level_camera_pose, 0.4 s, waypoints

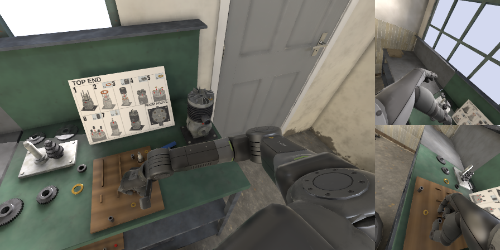R -179 627 271, 1 100 0, -99 1 12, 14, tips 17 27 106, 18 67 108, 6 43 74, -10 40 66, -21 39 59. L -454 42 -33, 7 43 90, 100 3 -9, 96, tips 15 12 123, 21 -106 124, 4 -106 125, -13 -107 122, -28 -104 102. Base. Head -34 45. Camera 1474, 0 71 70, 100 0 0
R455657318501600500401501512014t500500500i500500500m500500500r500500500l500500500 L387511242507543590600503491096t500500500i500500500m500500500r500500500l500500500 B500500500 E500500

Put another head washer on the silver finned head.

R451661312500600500400500510014
